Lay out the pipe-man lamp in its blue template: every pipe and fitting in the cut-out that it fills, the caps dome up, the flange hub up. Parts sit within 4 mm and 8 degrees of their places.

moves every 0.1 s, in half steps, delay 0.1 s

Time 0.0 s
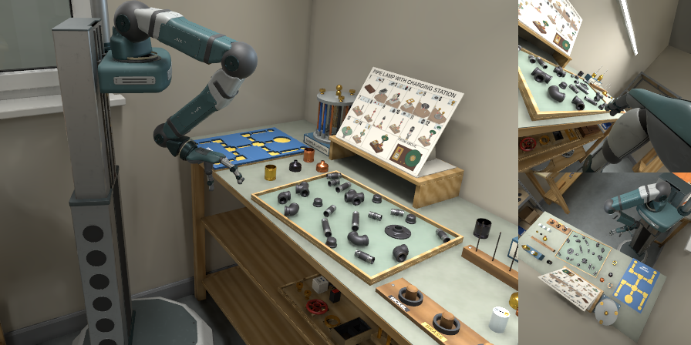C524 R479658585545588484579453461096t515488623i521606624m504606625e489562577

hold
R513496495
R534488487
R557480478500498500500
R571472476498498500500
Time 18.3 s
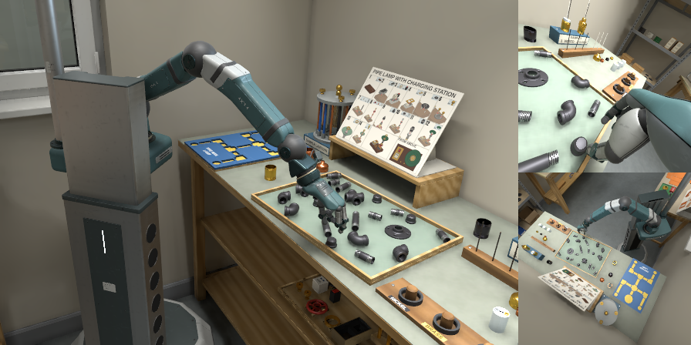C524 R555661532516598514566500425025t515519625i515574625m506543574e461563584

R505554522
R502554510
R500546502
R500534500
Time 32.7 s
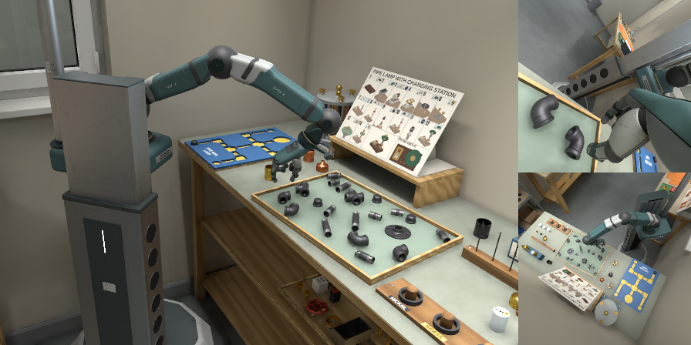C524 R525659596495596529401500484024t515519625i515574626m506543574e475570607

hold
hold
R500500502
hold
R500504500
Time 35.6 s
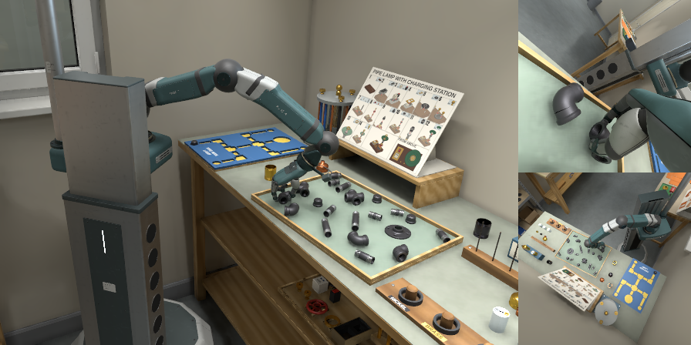C524 R525675596495596529401500484013t516526624i515565625m506543572e479579605

Rm500500497
Rt501518495m500500497
hold
R500490500m500500497
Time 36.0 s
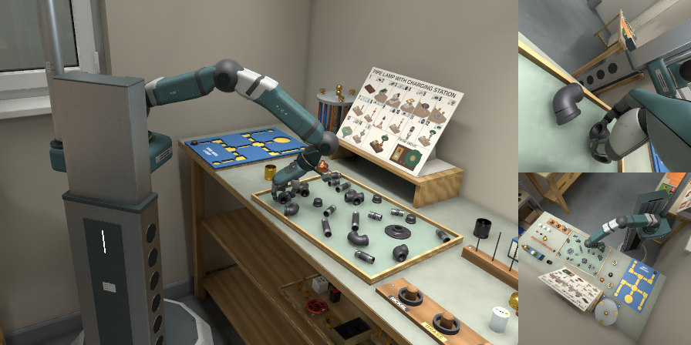C524 R525675596495596529401500484013t515526624i515565625m507544568e479579605

R500476500
R500462500m500500497
R500452500
R498448500
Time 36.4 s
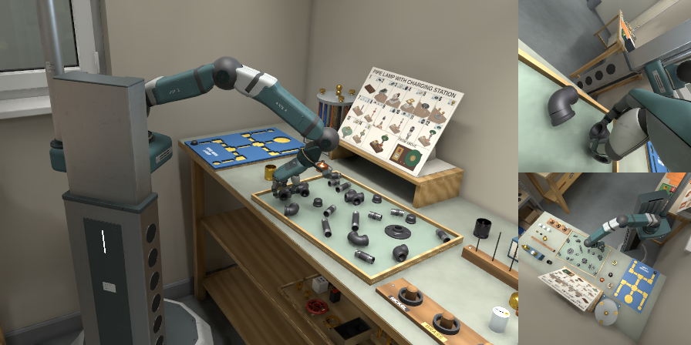C524 R525671596495596529401500484013t515526624i515565625m507544565e478577606

R500446500m500501498
R500462500
R500484500
hold
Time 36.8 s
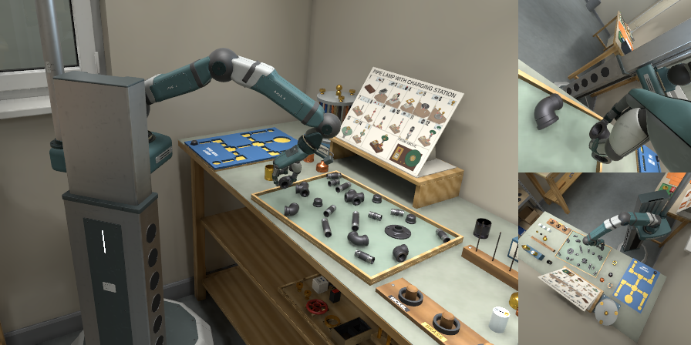C524 R525661596496596528401500484013t515526624i515565625m507544563e476571606

hold
R500498498 B500500502
B500500508
B500500517
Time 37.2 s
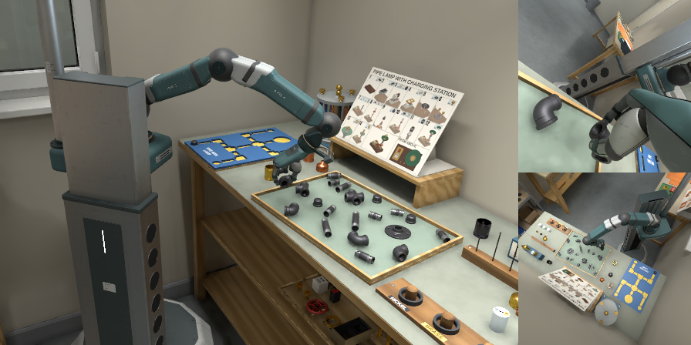C524 R525660596495596529401500484013t515526624i515565625m507545563e476571606

B500500529
R500500502 B500500539
B500500549
R500500502 B500500557
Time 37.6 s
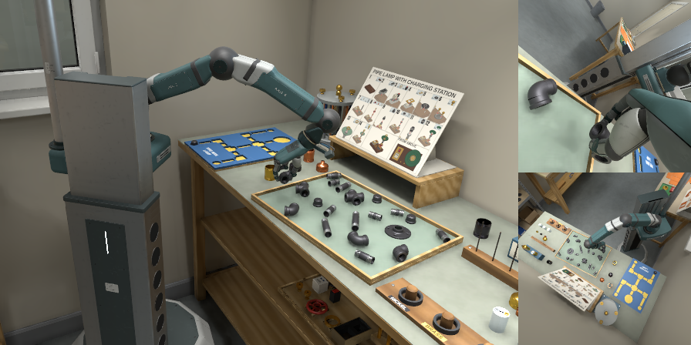C524 R525660606493596528403500477013t515526624i515565625m507545563e476571612

B500500565
B500500571
R500498502 B500500576
B500500579
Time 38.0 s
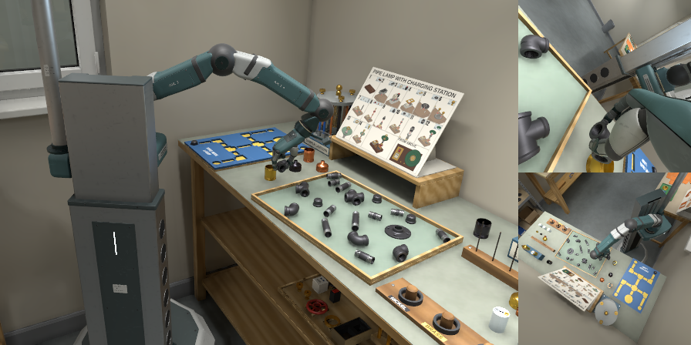C524 R523660630488596526409500459013t515526624i515565625m507545563e474571627

B500500581
R498500499 B500500581
B500500580
B500500577
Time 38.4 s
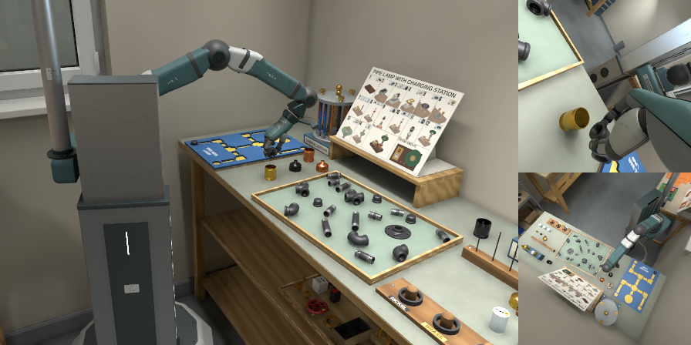C524 R514660659482596523421500439013t515526624i515565625m507545563e467571644

B500500573
B500500567
B500500560
B500500551
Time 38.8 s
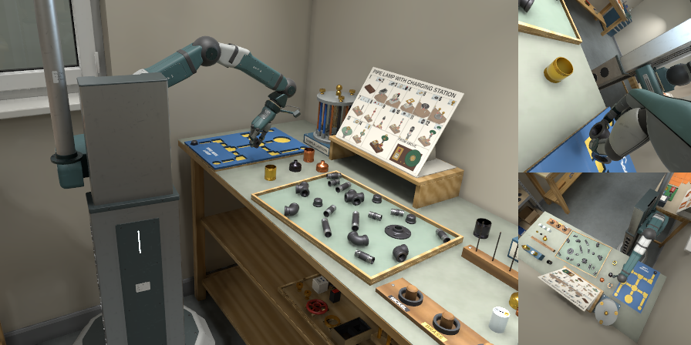C524 R500660683478596518436500423013t515526624i515565625m507545563e457571658

B500500542
R503498497 B500500532
B500500521
B500500511
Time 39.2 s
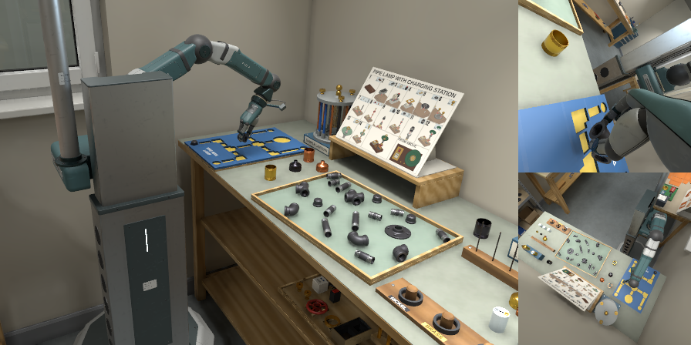C524 R490660696476596515447500415013t515526624i515565625m507545563e450571666

R500500497 B497500503
B490500500
B481500499
B471500500
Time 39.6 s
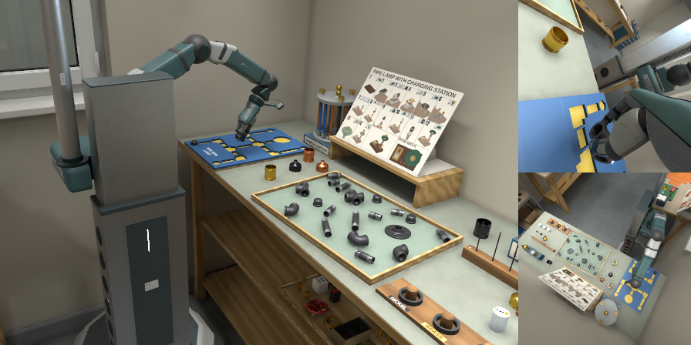C524 R489660696475596515448500414013t515526624i515565625m507545563e450571665

B462500500
B455500500
B448500500
B442500500
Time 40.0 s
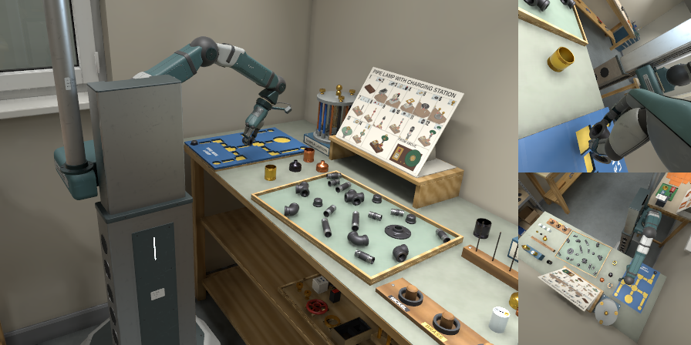C524 R497660684475596515448500414013t515526624i515565625m507545563e458571653

B436500501
B433500501
B430500501
B429500501
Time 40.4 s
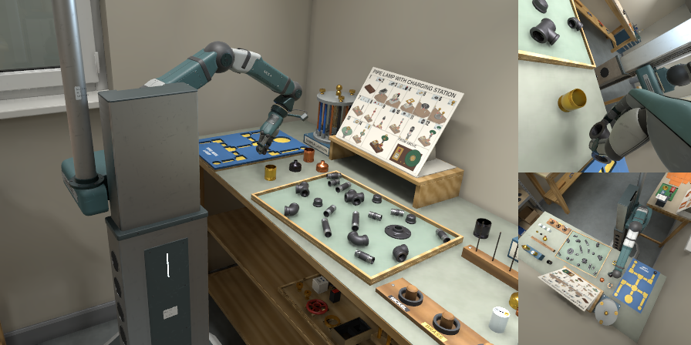C524 R511660661475596515448500414013t515526624i515565625m507545563e472571630

B428500501
B430500501
B432500500
B436500500
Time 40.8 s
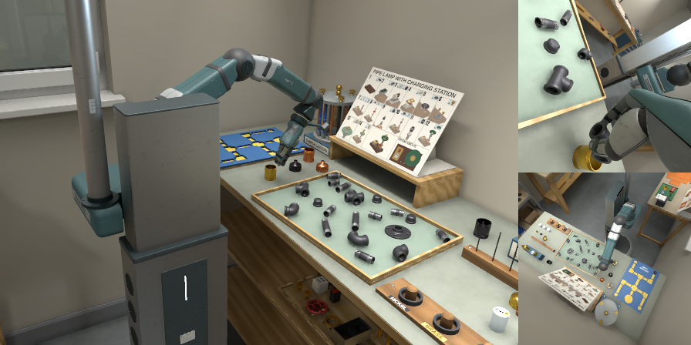C524 R527660636475596515449500414013t515526624i515565625m507545563e488571605

B440500500
B446500501
B453500501
B461500501
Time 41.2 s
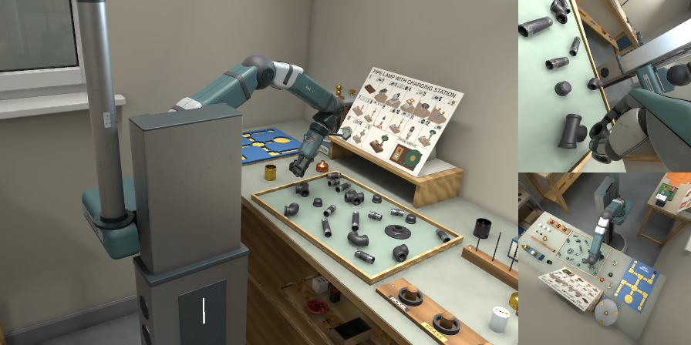C524 R541660614475596515449500414013t515526624i515565625m507545563e502571583

B469500500
B478500500
B487500500
B496500498
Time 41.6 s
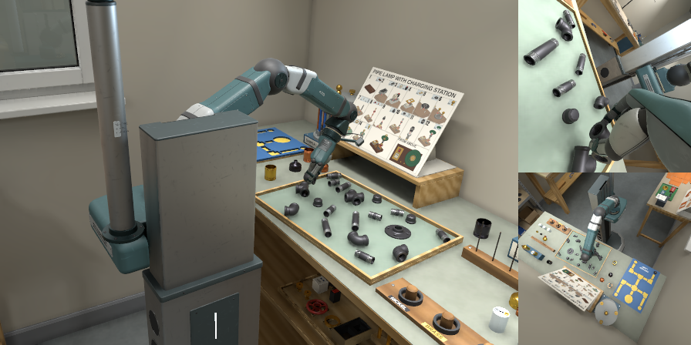C524 R549660603475596515449500414013t515526624i515565625m507545563e510571572

B500500488
B501500473
R503500498 B500500457
B500500445
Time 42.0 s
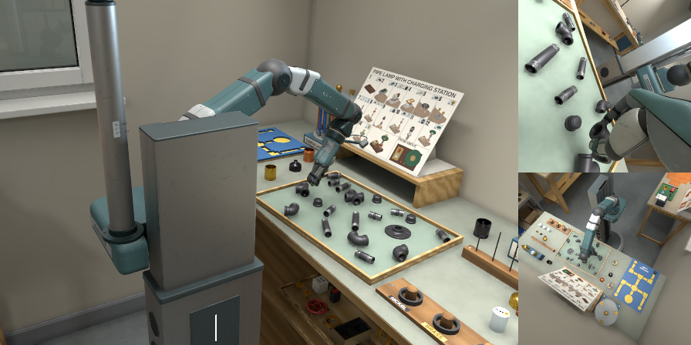C524 R552660599476596515446500416013t515526624i515565625m507545563e512571569

B500500436
R500498497 B500500430
B500500427
B500500427
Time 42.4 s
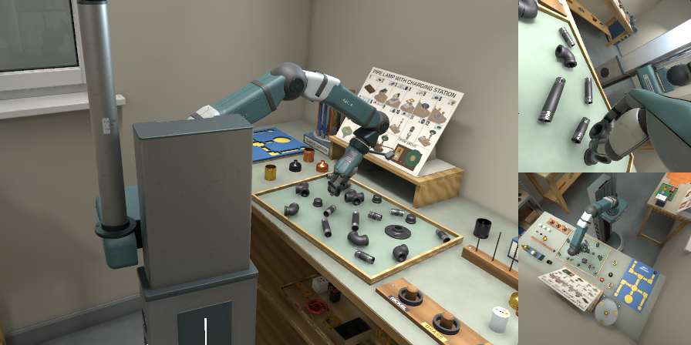C524 R567660581479596520431500427013t515526624i515565625m507545563e522571559

B500500432
B500500441
B500500453
R499500502 B500500466
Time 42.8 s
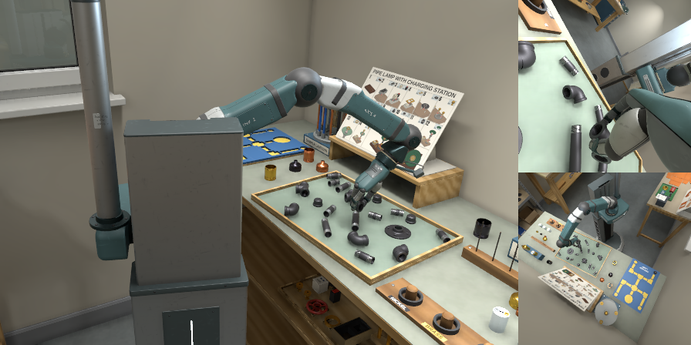C524 R578660557483596524418500442013t515526624i515565625m507545563e530571545

B500500482
hold
R498498504
hold
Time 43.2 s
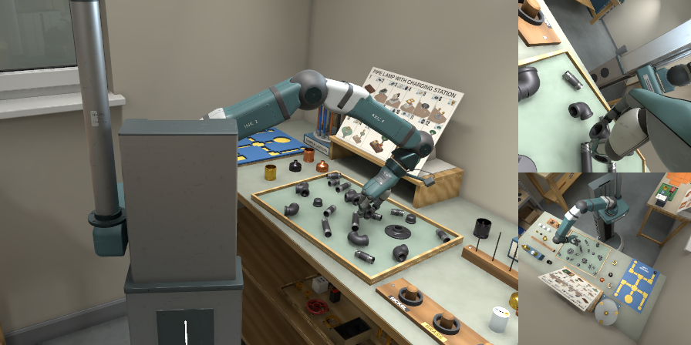C524 R581660549485596525415500448013t515526624i515565625m507545563e532571540

hold
R500500500
hold
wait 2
R494476508503496499500
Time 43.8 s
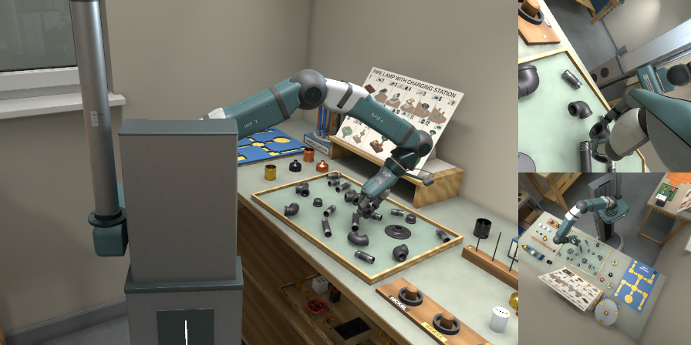C524 R581660550485596525415500448013t515526624i515565625m507545563e532571541

R486454520508488497500
R470454541517474492500
R456470561522460490500
R449484576527450489500
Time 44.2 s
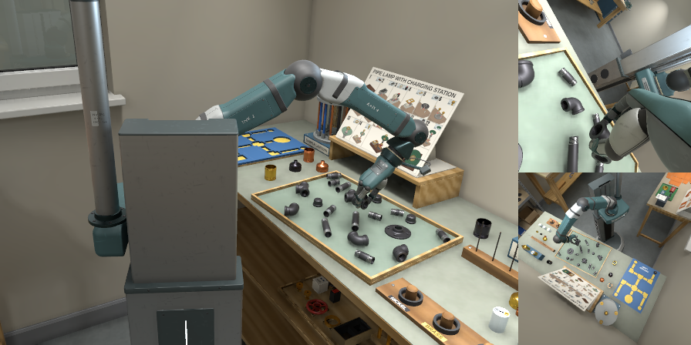C524 R578654555485595529420505440013t515526624i515565625m507545562e527564542

R447494581529444489500
R445498580528442491500
R445500580527442490500
R448500579527442490500
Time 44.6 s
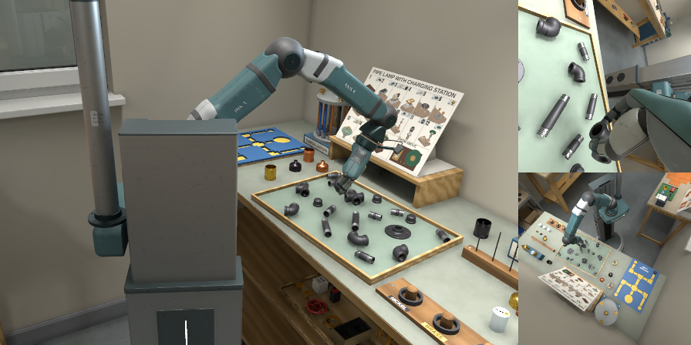C524 R566652572478589540451525417013t515526624i515565625m507545562e516553549

R450500578526440492500
R451500577524440491500
R451500577524440491500
R450500578523440493500
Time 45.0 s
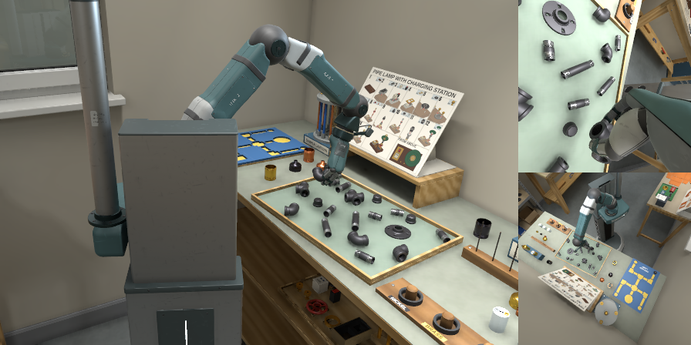C524 R554652590465583543492544410013t515526624i515565625m507545562e506547555

R452498579521440492500
R454500580521438492500
R453500577521438492500
R453498577519438493500
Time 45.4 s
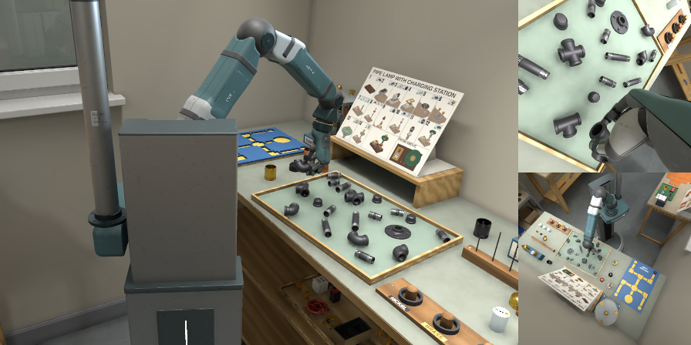C524 R542652608451579537533556424013t515526624i515565625m507545562e499544561

R452498579519440493500
R451500581518440491500
R450500583518438491500
R450498583518438491500
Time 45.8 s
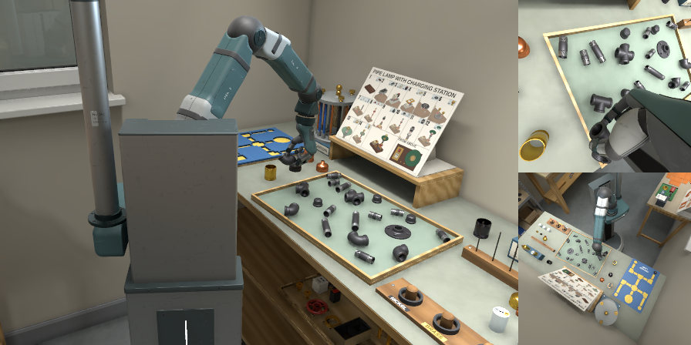C524 R531652624441578522565562455013t515526624i515565625m507545562e492544566

R448498584516438490500
R447498586516438490500
R444498587516438490500
R444498587517438488500
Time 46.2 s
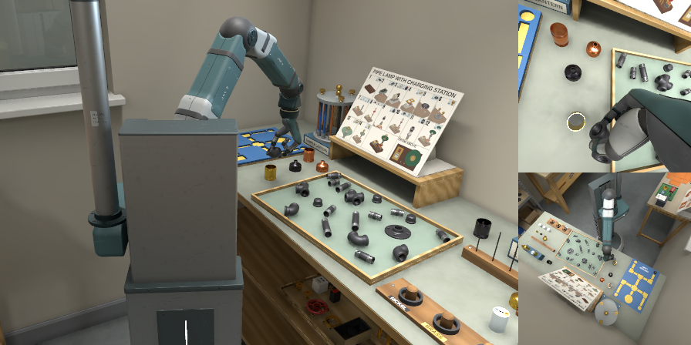C524 R519652641440580504580560497013t515526624i515565625m507545562e487546573

R443498588515438487500
R441498589515440487500
R438498590516440485500
R438498590516440485500
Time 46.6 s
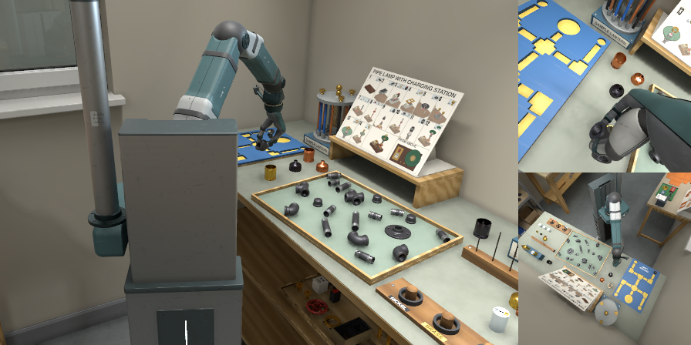C524 R507652659450586487576551540013t515526624i515565625m507545562e482549581

R436498589517440483500
R435498591517440483500
R434498590517440482500
R434498590516440479500
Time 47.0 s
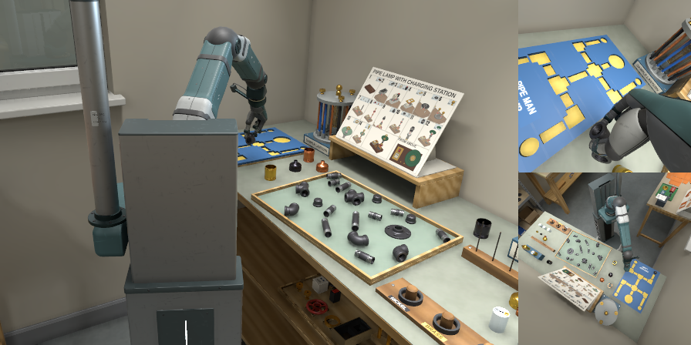C524 R495651678469593478555536575013t515526624i515565625m507545562e476555588

R433500592516442479500
R432500594517442477500
R430500593520444476500
R431498591521444474500
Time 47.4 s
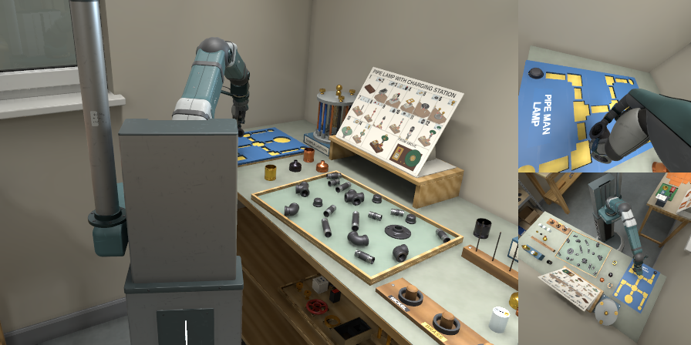C524 R482652697493598481521520596013t515526624i515565625m507545562e469564597

R432500590519446474500
R434500589519448474500
R437504583519452474500
R445514571517460477500
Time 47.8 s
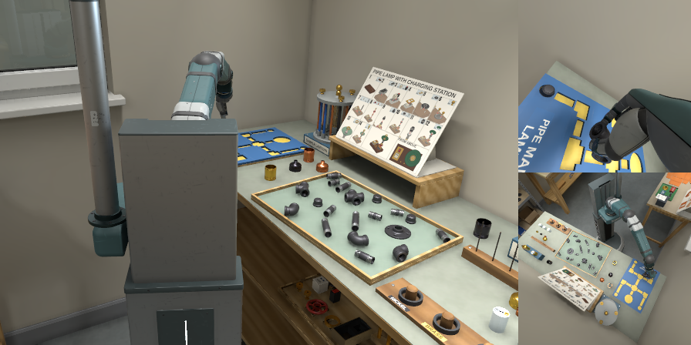C524 R468651717517598496483506598013t515526624i515565625m507545562e463577605

R454526560516468481500
R469540543511478485500
R485546524508488493500
R493530510
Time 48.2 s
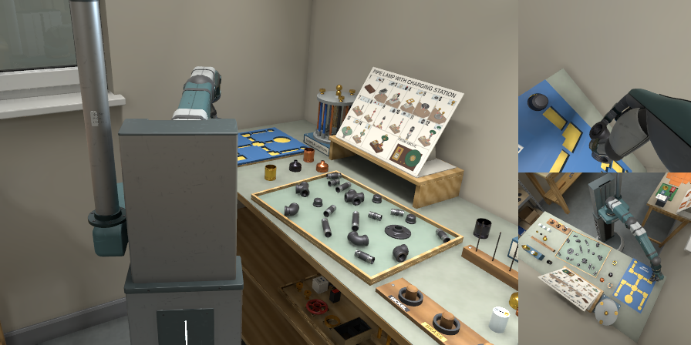C524 R459656730530594512460501592013t515526624i515565625m507545562e458594611

hold
R500500500500500500500
hold
hold
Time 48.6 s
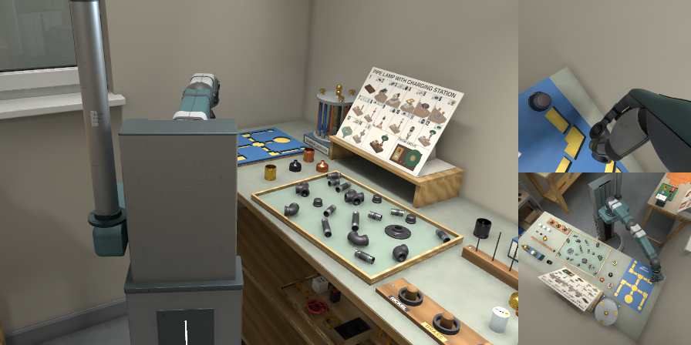C524 R458660731531594514458500591013t515526624i515565625m507545562e457598611

hold
hold
R499524502
R496548503
R497556501
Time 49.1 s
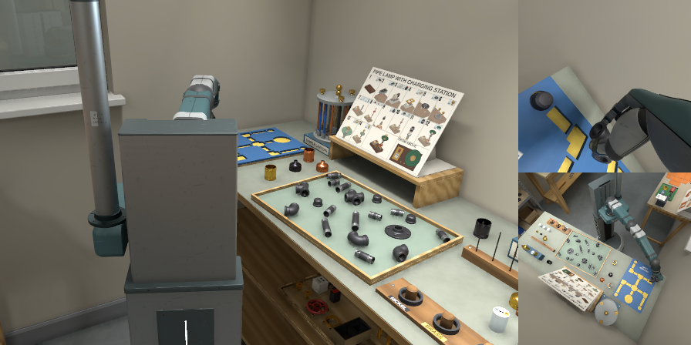C524 R458664731531594514458500591013t515526624i515565625m507545562e457600611

R500546500
R501536498
R500526500
R499514502
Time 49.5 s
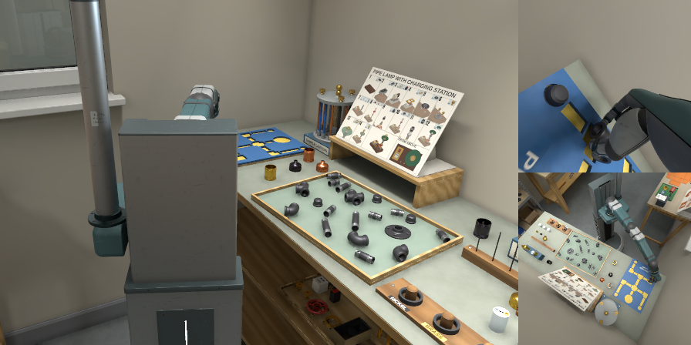C524 R458673731531594514458500591013t515526624i515565625m507545562e457607612

R500506500
R500502496
R499498493
hold
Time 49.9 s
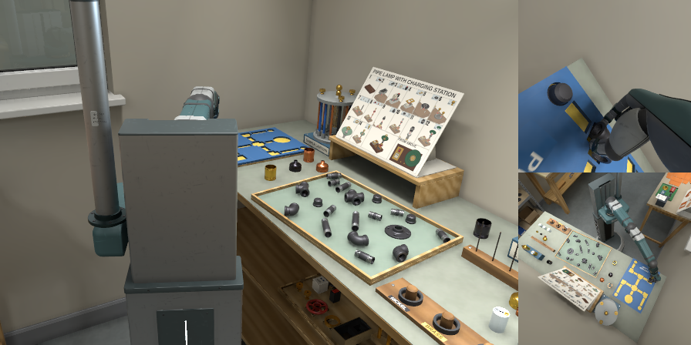C524 R457674731531594514458500591013t515526624i515565625m507545562e457608612

R499498497
hold
hold
Rt500514497i502486496
Rt500505499i501495499
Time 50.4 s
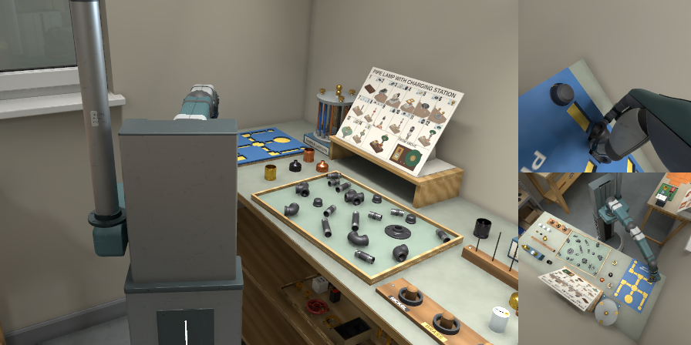C524 R457674731531594514458500591013t515526624i515565625m507545562e457605612

Rt500499500i500501500
Rt500497500i500503500
Rt500495500i500505500
Rt500493500i500508500m500499505
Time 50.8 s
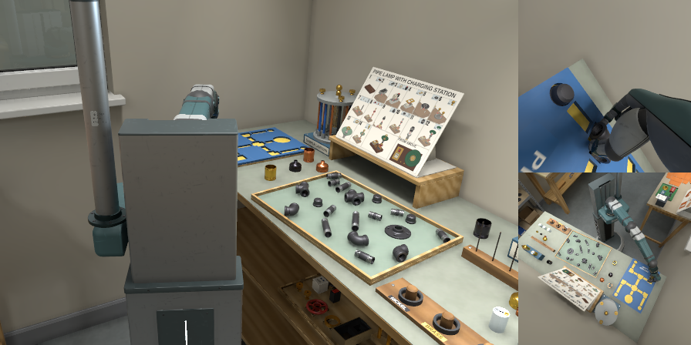C524 R457674731531594514458500591017t515524624i515568626m507545562e457605612

Rt500495500m500498507
Rt500498500i500503500m500499509
hold
Rm500501504
